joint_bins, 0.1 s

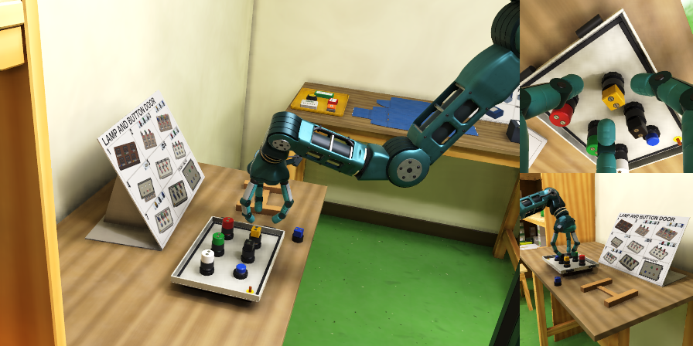R joints -23 27 82 -38 -96 -108, 534 125 108, 3 3 -100, -55 83 1, 49, tips 0 -33 153, 29 17 153, -28 16 152. Torso joints 795. Base. Camera 210 1138 696, 29 -86 -42, -93 -36 9

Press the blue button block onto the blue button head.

136 122 132 126 118 143 86 128 128 128 128 128 128 128 128 128 128 128 128 128
